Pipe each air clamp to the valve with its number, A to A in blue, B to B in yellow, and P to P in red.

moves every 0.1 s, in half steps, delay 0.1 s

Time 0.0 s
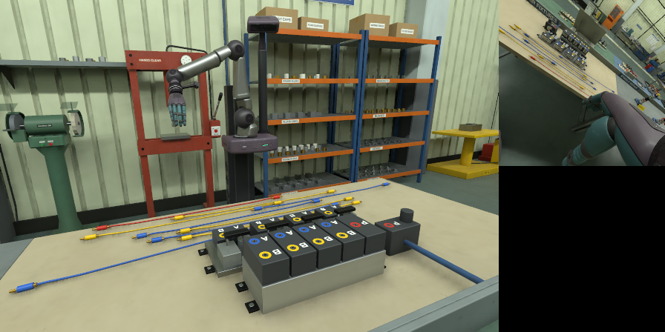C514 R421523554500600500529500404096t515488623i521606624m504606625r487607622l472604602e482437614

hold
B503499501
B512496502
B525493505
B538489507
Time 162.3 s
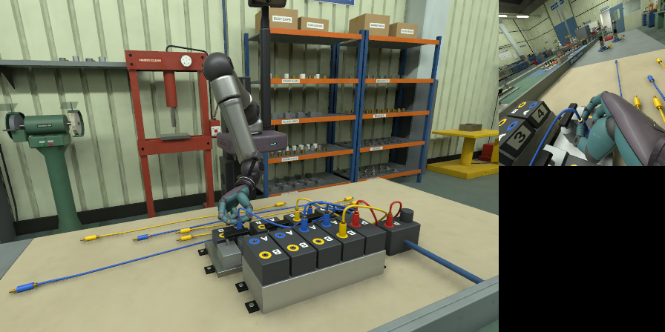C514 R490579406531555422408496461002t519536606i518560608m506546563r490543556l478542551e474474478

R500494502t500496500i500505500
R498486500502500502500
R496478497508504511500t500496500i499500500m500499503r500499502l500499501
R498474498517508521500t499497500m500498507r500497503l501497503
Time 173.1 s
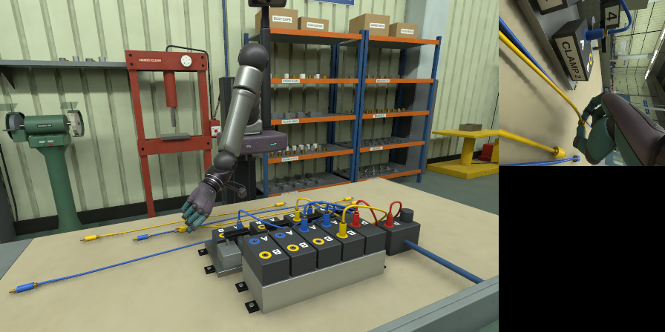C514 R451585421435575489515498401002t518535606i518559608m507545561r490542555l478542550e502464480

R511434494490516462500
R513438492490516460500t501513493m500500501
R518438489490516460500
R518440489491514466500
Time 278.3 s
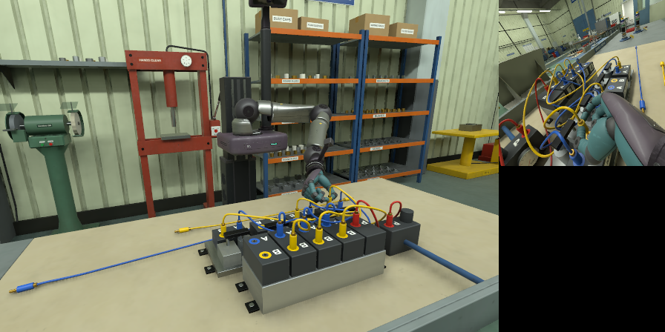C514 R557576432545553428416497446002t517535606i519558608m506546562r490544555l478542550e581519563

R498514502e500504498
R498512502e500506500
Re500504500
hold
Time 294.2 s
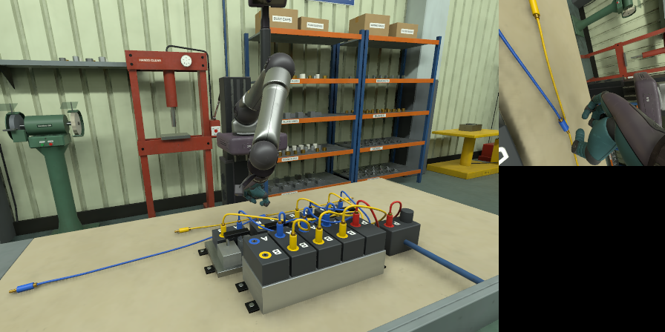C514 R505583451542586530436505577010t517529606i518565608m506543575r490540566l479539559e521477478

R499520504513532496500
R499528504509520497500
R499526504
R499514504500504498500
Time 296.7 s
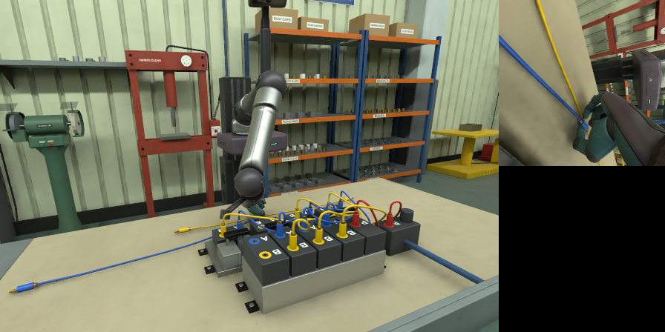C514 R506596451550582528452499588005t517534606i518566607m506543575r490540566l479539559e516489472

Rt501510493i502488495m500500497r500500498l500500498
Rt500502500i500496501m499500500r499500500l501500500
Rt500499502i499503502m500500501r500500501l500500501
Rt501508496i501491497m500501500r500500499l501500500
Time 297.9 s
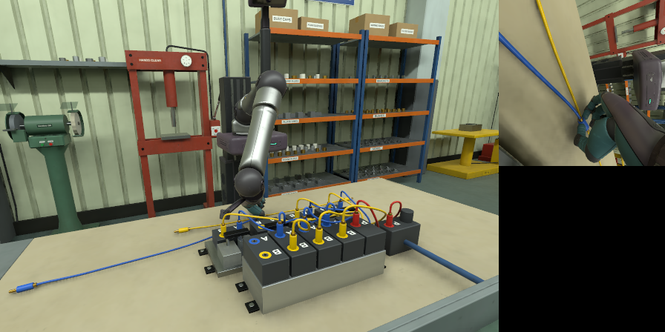C514 R506596451550582528452499588000t518539606i518563606m506544567r490540560l479540554e516489472

R500482502m500500497r500501498l500501498
R500472502t504528476i506471479r500501498
R500454502498498502500
R500442500495498503500m500501499r500501499l500501499
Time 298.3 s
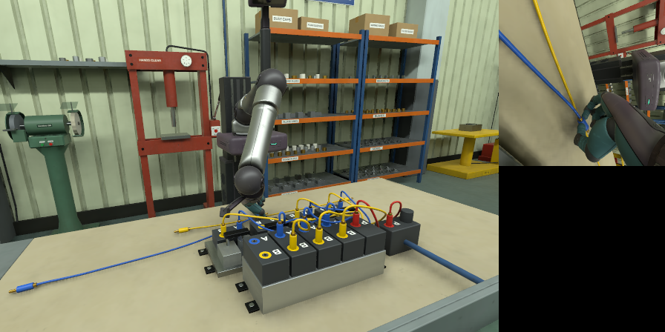C514 R506594451550582527452500588000t518539606i518563607m506544564r490541557l479541552e516486473

R499432496488494510500
R499430492481492517500
R500432488474488524500i506470478r499501499
R500434486472486526500
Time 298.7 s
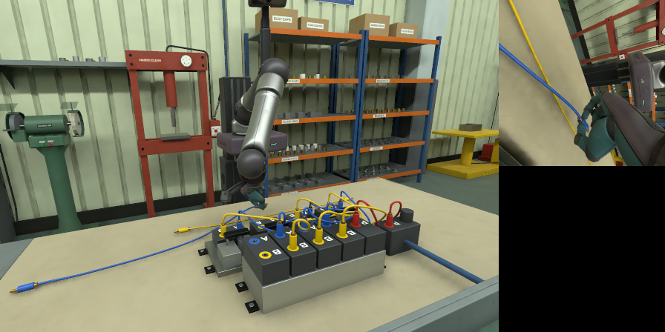C514 R506583450543587523449503586000t518540606i518563607m506544563r490542557l478541551e521475479

R499436482471486528500
R497438477472486526500
R498442475477490521500
R497448477483492516500
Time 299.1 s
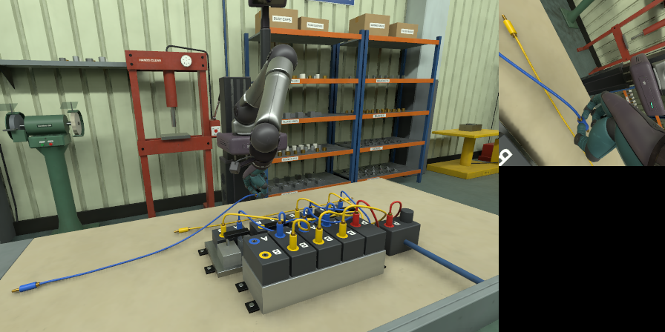C514 R505573446528595510442509581000t518540606i518563607m506545563r490543556l478541551e529465488

R499464484
hold
hold
hold
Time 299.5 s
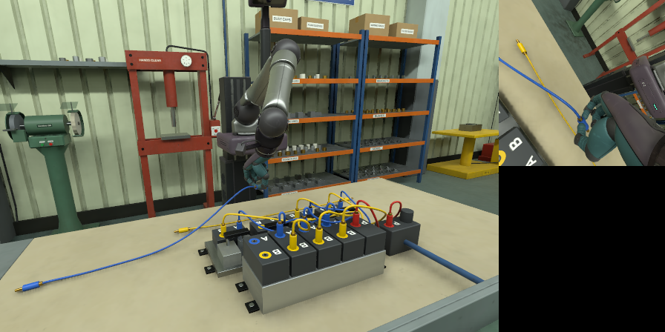C514 R505567443523597506439510579000t518540606i518563607m506545563r490543556l478541551e530463490

hold
R491490480496496501500
R486482457490492502500
R481474438481484505500
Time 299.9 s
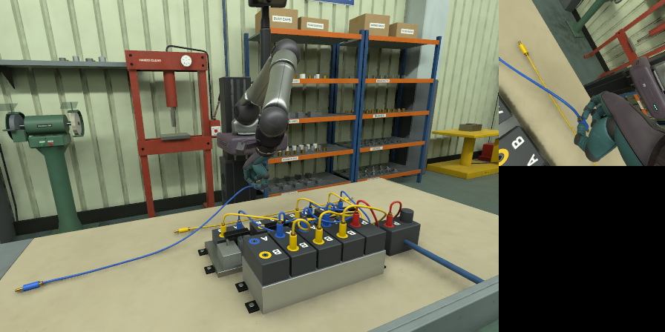C514 R504566440522597504438511577000t518540606i518563607m506545563r490543556l478541551e530463490

R480472434473476506500
R482472434466470509500
R483472439464468509500
R483474439464468511500
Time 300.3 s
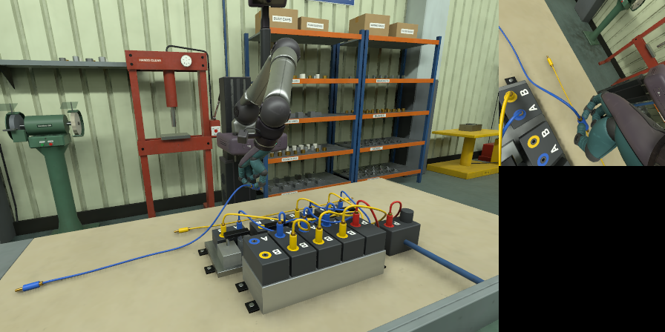C514 R501562429519598491426520564000t518540606i518563607m506545563r490543556l478541551e531461492

R481474438464468511500
R481474438464466511500
R481474440462466510500
R481474440462468508500
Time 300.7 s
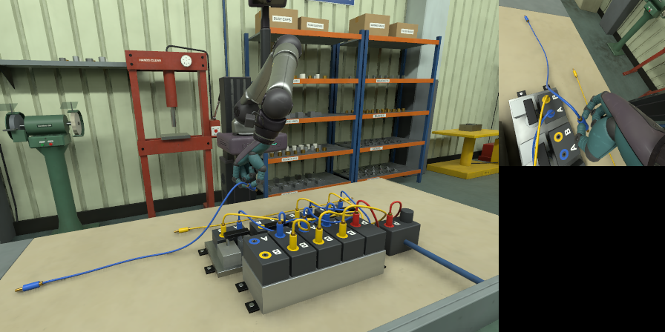C514 R498558417516595474414527544000t518540606i518563607m506545563r490543556l478541551e532458496

R483474441462468508500
R481474440464468509500
R481474438464468511500
R481474440464468511500
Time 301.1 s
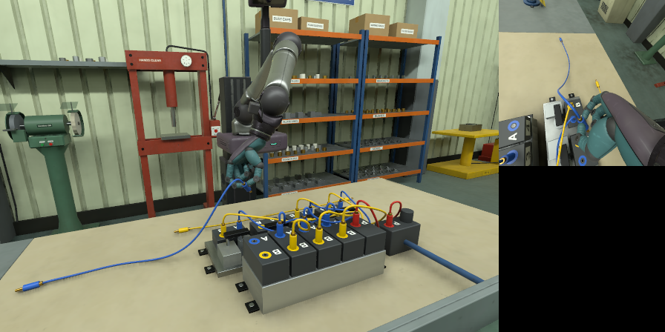C514 R495553405518588456406529518000t518540606i518563607m506545563r490543556l478541551e532455498

R483474439464468511500
R483474441462468510500
R481474438462468508500
R481476438462468508500
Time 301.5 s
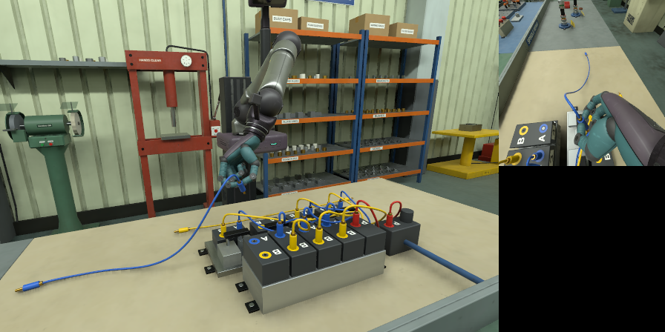C514 R493549395523580444403525497000t518540606i518563607m506545563r490543556l478541551e532455498

R481476438464468509500
R486480437464468511500
R488482437464468511500
R494486434462468510500
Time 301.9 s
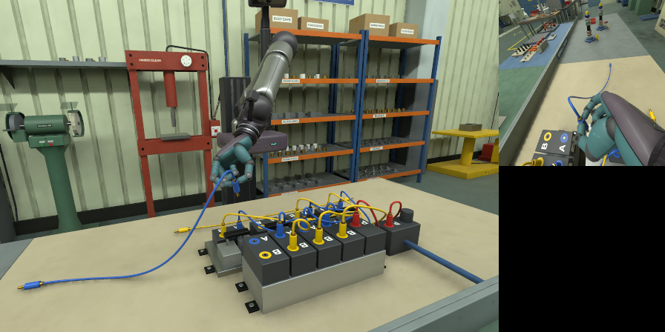C514 R491545384530569434405517475000t518540606i518563607m506545563r490543556l478541551e528456494

R502492436462468508500
R517510446462466508500
R533528459464468509500
R544556475470474508500e532580461
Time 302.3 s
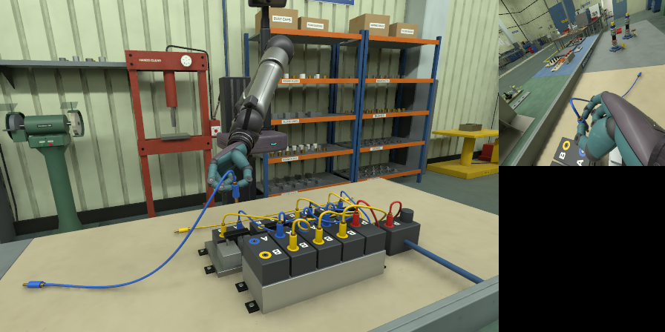C514 R493546373540556427411505455000t518540606i518563607m506545563r490543556l478541551e525463488

R549574485479482505500e548590465
R537576494488490502500e543584472
R520564499e528564478
R506540501e514540486
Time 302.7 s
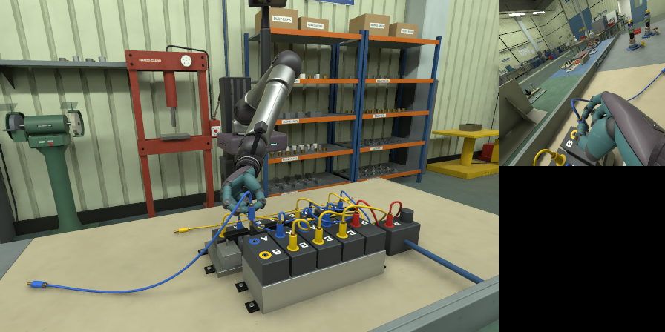C514 R500557371545550426415498447000t518540606i518563607m506545563r490543556l478541551e531476483

hold
R500504502
hold
hold
hold
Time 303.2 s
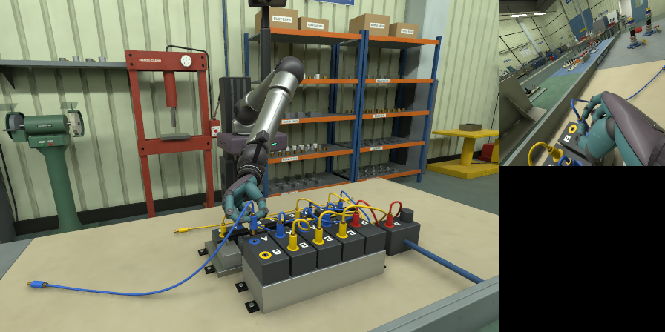C514 R501560371545550426415498447000t518540606i518563607m506545563r490543556l478541551e532478482

R500508502
R500516502502500498500
R500520500
R498516500
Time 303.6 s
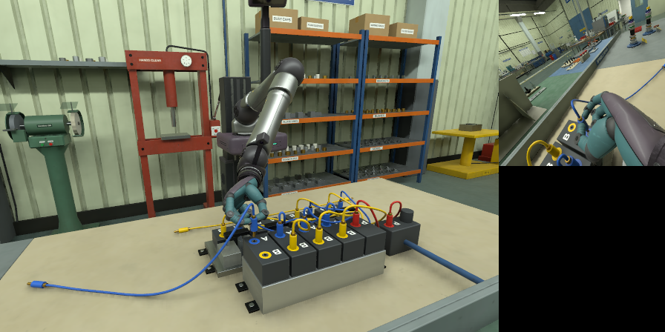C514 R501562371545550426415499447000t518540606i518563607m506545563r490543556l478541551e532479481

R500514502
R500512502
R500510502506500503500
R500506502511500508500
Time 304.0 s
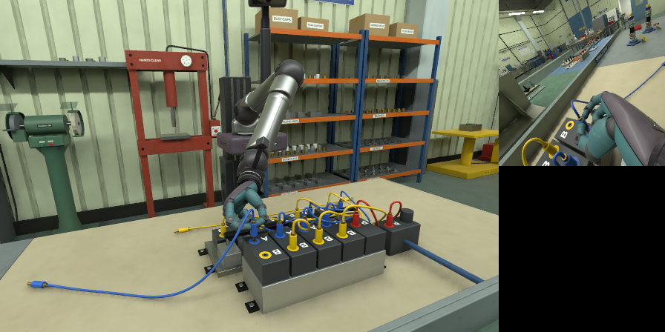C514 R501564371545550426415499447000t518540606i518563607m506545563r490543556l478541551e532481481

R499504504513500508500
hold
R499508504
R499510504
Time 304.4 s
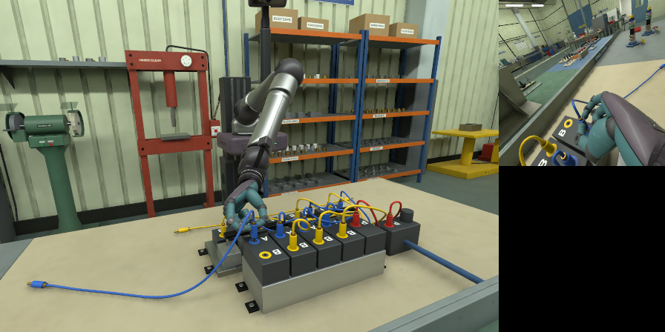C514 R501565371543556429415499447000t519540606i519563607m506545563r490543556l478541551e532479481

R499512506
R501514506
R501516506
R502512502
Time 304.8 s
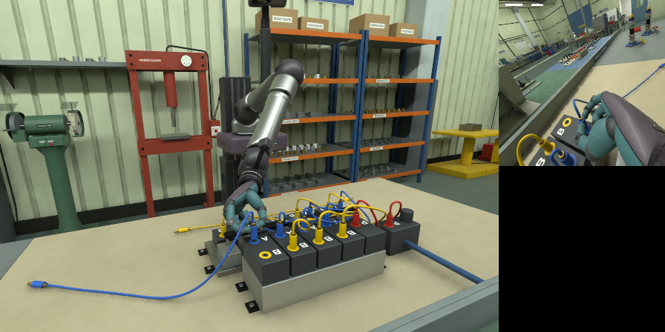C514 R501566372543556429415499447000t519540606i519563607m506545563r490543556l478541551e532480481

R501512504
hold
hold
R501506504t502515489i503482491
R501502504t500499500i500499500
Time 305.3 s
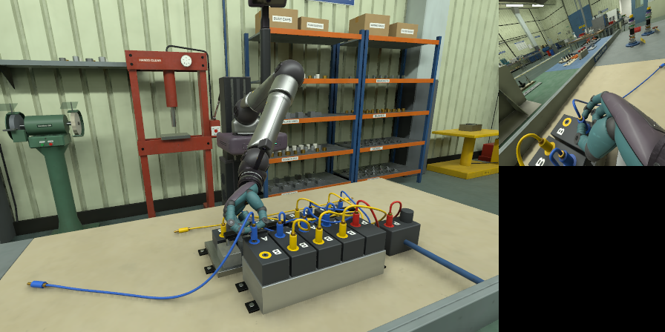C514 R501566372543556429415499447000t519540606i519563607m506545563r490543556l478541551e532481481

R502500502t500498500i501502500
Rt499496500i501504500
R498492500
R494484497500500502500i500502500
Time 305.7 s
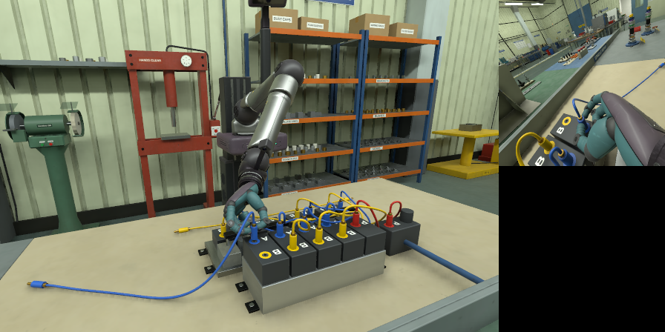C514 R501567372543556430415499447003t519537606i519566607m506545563r490543556l478541551e532480481

R491474494504500515500t500495500i500499500m500499503r500499502l500499501
R491470493506502527500t499495500i499496500m500500506r501497503l500499504
R495474493506502525500m500499507r500498506l500499503
Rm500500506r500500504l501498503
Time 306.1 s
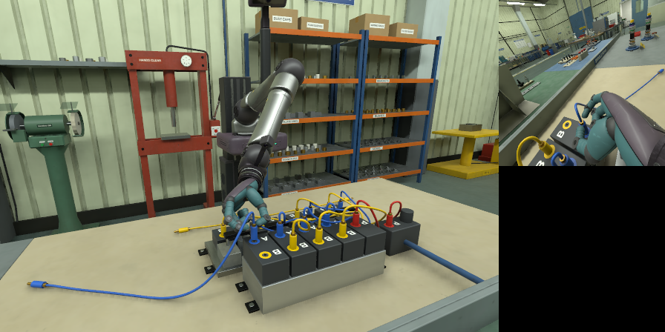C514 R500563371538562431415492447007t518532606i518565607m506544567r490540558l478540554e536480483

Rm500500505r500500503l501498503
Rm500500502r500500502l501499503
Rm500500502r500500502
Rr500500502l500500502
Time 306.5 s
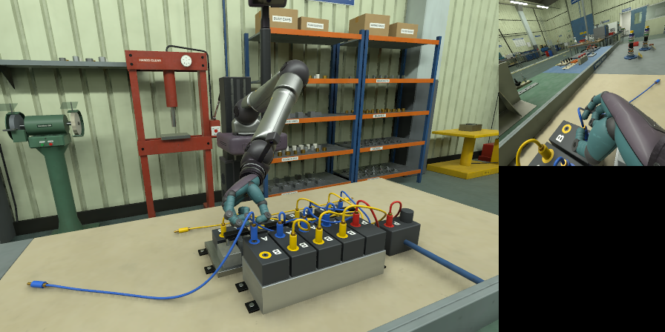C514 R499562370535564431415490448007t518531606i518563608m506543573r490540564l479539558e536480483

Rt500504500i501495500m500500502r500500503l500500502
R497500504
hold
R497500504t500502500i500497500
R497502504
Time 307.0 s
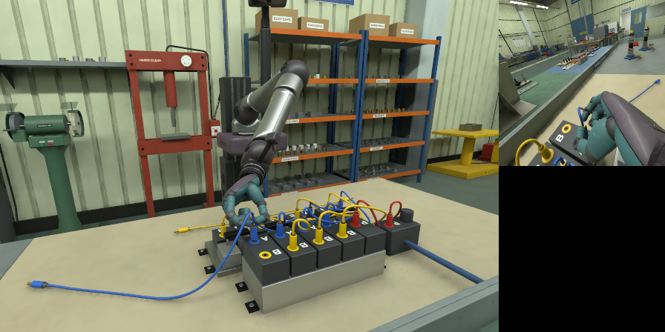C514 R499562370535564431415490448002t518534606i519559608m506543574r490540566l478539559e537480483

R498504502t500498500i499500500
R500510502t500500498i501497498m500500499r500500499
R500514502t500503498i501495498m500500497r500500498l501501498
R502518502i501495498r500500497
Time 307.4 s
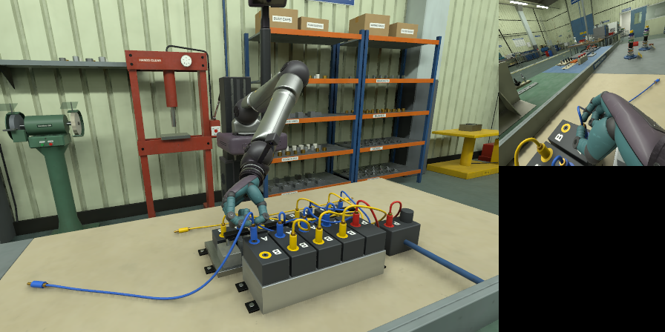C514 R499563370535564431415490448000t519535605i519557607m506543574r490540566l478539559e537481483

R500522502t499504500m500500497r500500497l500501498
R502528502t499504499i501495498m500500497l500500498e511528496
R500532502t499505499i501494498r500501498l500500498e513532496
R501534504m500500498r500501498e513532496
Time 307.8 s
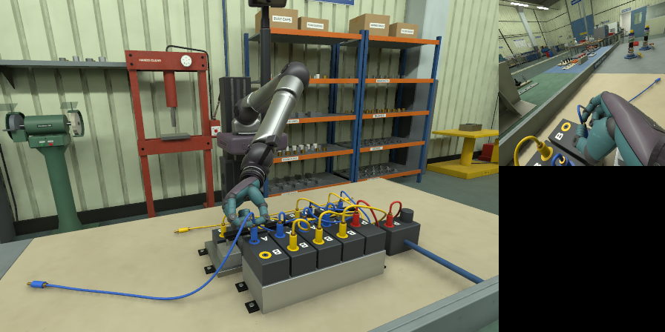C514 R500564370535563430415489448000t521536604i519556606m506543570r490540562l479540556e538484483

Rt498506498i501493498m500501498r500501498l500501498e509522497
Rt498507498r500501498
Rt498507497i501492497m500500498
R499524504t497508497i500491497m500500498r500501498l500500499
Ri500490496m500500498l500500498
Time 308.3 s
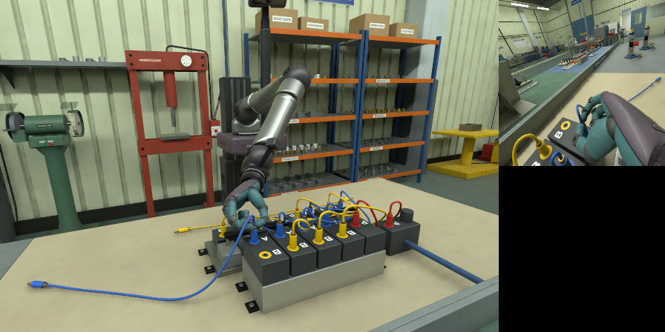C514 R500565370535563430415489448000t522537604i521556606m506544567r490542560l478541554e538485483

R499522504r500500498
R497516504t498505498i501494498m500500501r500499501l501500501
R497506504t497498500i499502500m500499505l501498503
R497500504t497493502i498508501m500500506r500498507l500499506
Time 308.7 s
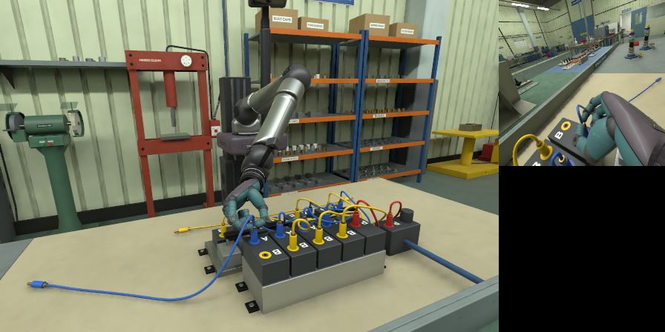C514 R500565370535563431415489448000t521537605i520556606m506544566r490542559l479540553e538484483

R498496502t496492504i498509502m500500506
R495492503t496491503i498509502m500500502l500500503
R495484503t498496501i499503501m500500502r500500502l501500502
R490470515t500500499m500500502
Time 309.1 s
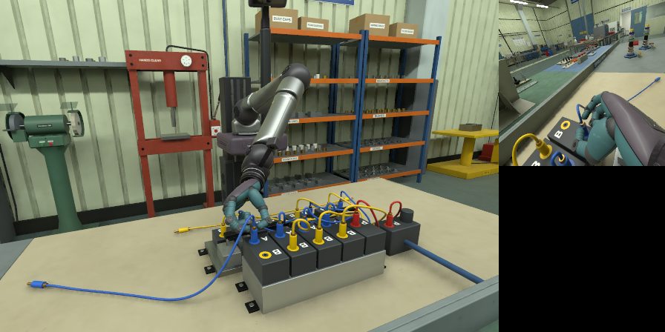C514 R500564370535564431415490448011t517528607i517566608m506544572r490540565l478539559e537483483

R482452527i500499500
R476424539
R472402546500500500500
R467400566
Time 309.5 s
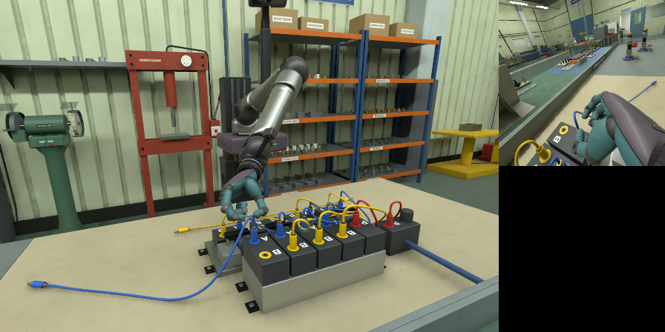C514 R497556375534564431415490448010t517529607i517565608m506544574r490540566l479539560e535471487

R462414589e474398561
R454436610e478408565
R453452622
R450464628
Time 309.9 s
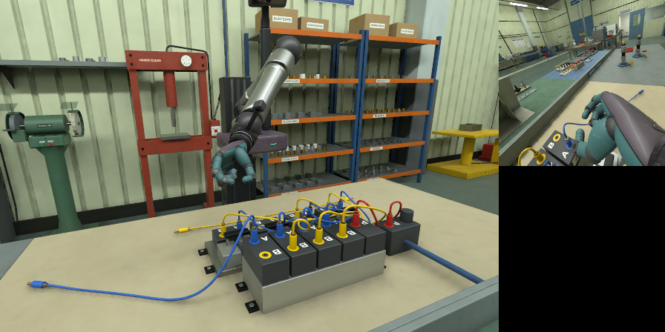C514 R490542389534564431415489448010t517529607i517565608m506544574r490540566l479539560e530455498

R449470630
R450472626e466436560
R453474616e467444558
R463480595
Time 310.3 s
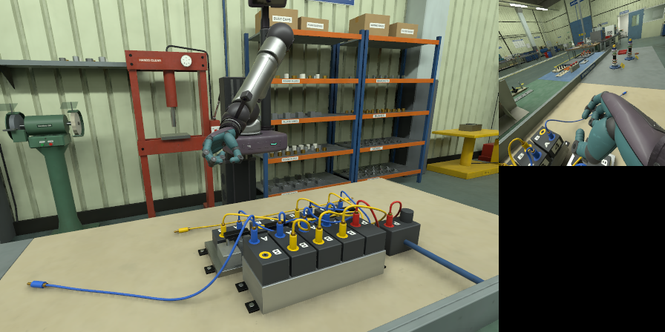C514 R482536410534564431415489448010t517529607i517565608m506544574r490540566l479539560e525443508

R470486572
R481492544
hold
hold
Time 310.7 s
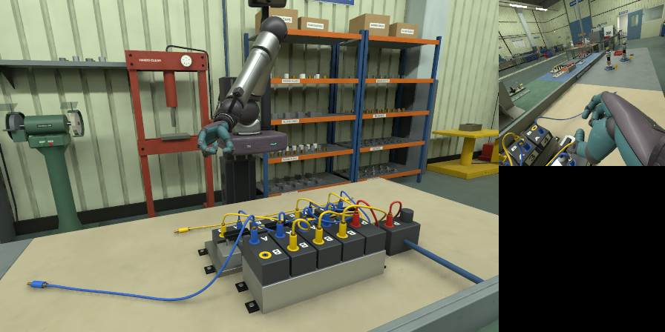C514 R478534422534564431415490448010t517529607i517565608m506544574r490540566l479539560e521439513

hold
R500498502
hold
B500496500
B500483499
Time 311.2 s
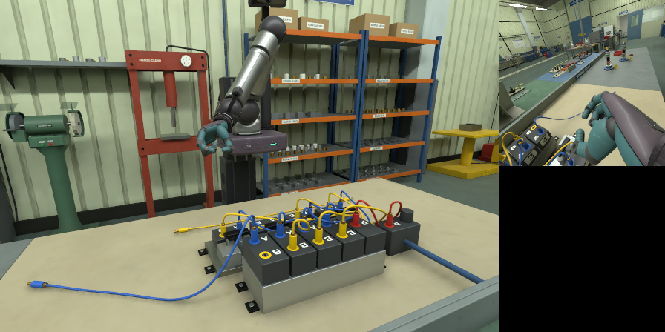C514 R478534422534564431415490448010t517529607i517565608m506544574r490540566l479539560e521439513

B500467499
B500456498
B500456498
B499466498
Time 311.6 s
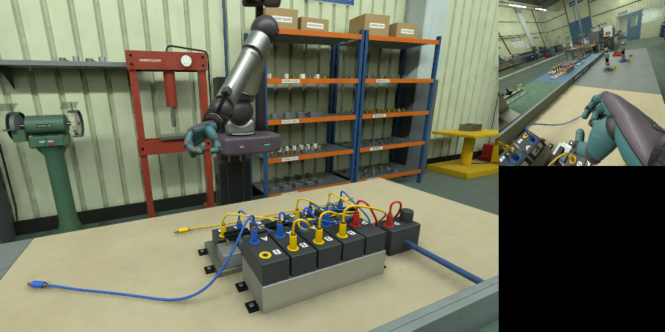C514 R464534417534564431415490448010t517529607i517565608m506544574r490540566l479539560e506439507

B500484500
hold
hold
hold
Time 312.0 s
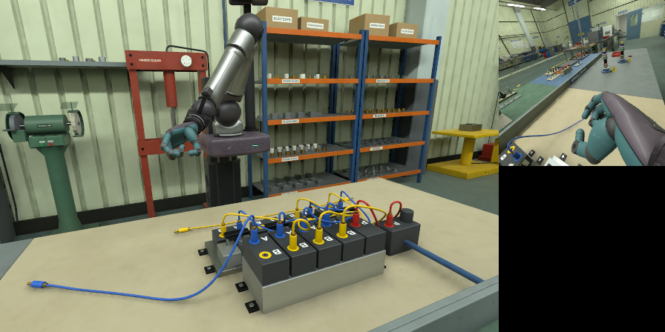C514 R458534415534564431415490448010t517529607i517565608m506544574r490540566l479539560e502439506

hold
hold
hold
hold
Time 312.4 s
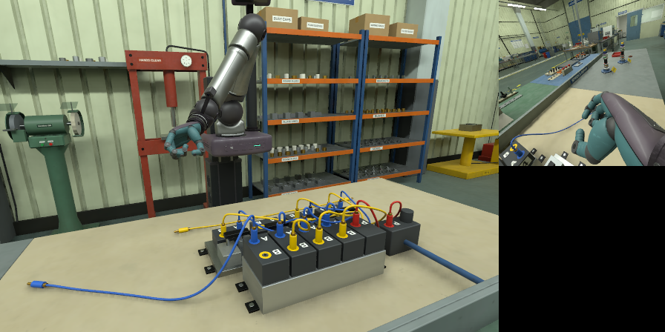C514 R458534415534564431415490448010t517529607i517565608m506544574r490540566l479539560e502439506

hold
R481506491
R462516482502500502500
R440530469507496509500
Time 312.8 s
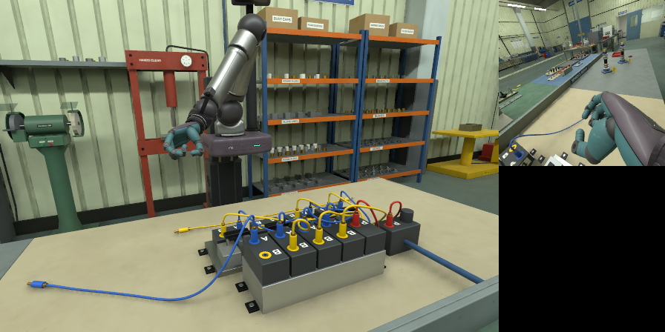C514 R456535413534564431415489448010t517529607i517565608m506544574r490540566l479539560e501440503

R427540463514492516500
R425544460518486525500e470540431
R429542463522484532500
R434540466525482534500
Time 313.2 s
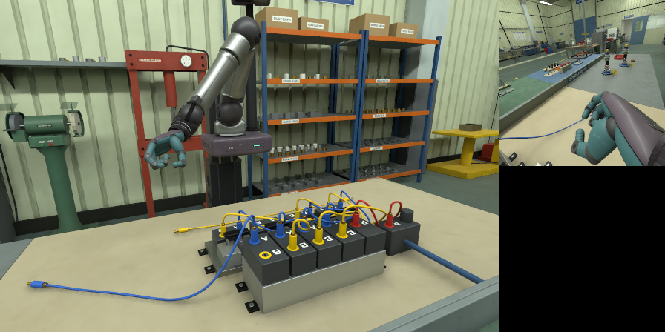C514 R444542407530574440420484442010t517529607i517565608m506544574r490540566l479539560e496446492

R436538466525482536500
R436538466525482536500
R438538466525482536500
R438538466525482536500e480542457
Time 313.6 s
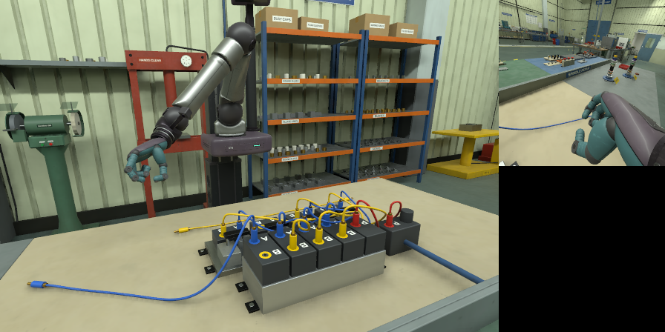C514 R433550402519587454431478431010t517529607i517565608m506544574r490540566l479539560e491452484

R438538466525484536500e480544457
R438538466525484536500e478546456
R441536465525482536500e476546460
R438538466525482536500e471546461
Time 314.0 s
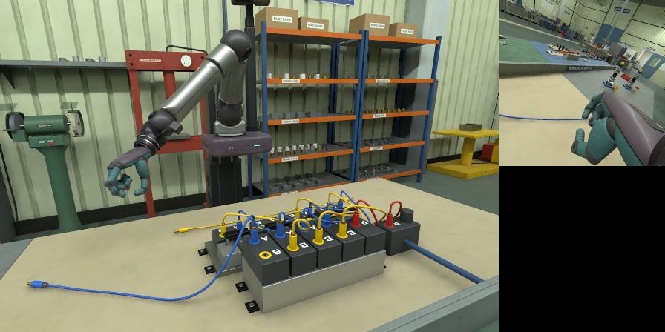C514 R422557396504595469444476421010t517529607i517565608m506544574r490540566l479539560e487459477

R438538466525482536500e469548463
R438538466525482536500e467548465
R441538465525482536500e465548466
R441538465525482536500e462550468
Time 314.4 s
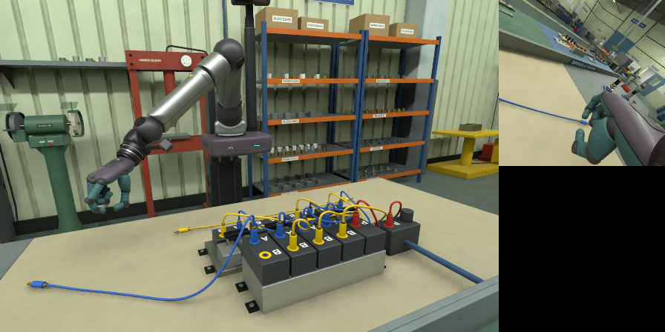C514 R411564391486598483457479412010t517529607i517565608m506544574r490540566l479539560e482467471

R441538465525484536500e464556468
R440538467525482536500e477568466
R438538466525482536500
R438538466525482536500
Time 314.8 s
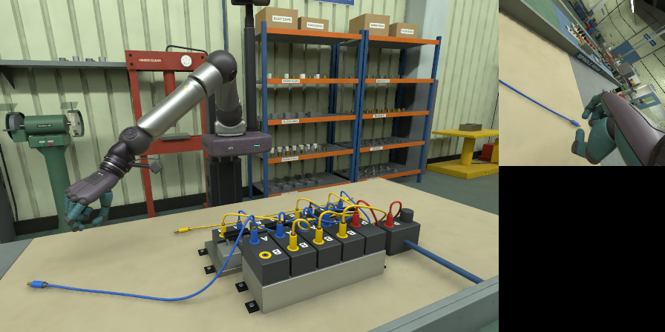C514 R400570385467594495471485406010t517529607i517565608m506544574r490540566l479539560e477478466

R441540465525482536500
R443540465525482536500
R441542465525482536500
R437548464520486531500
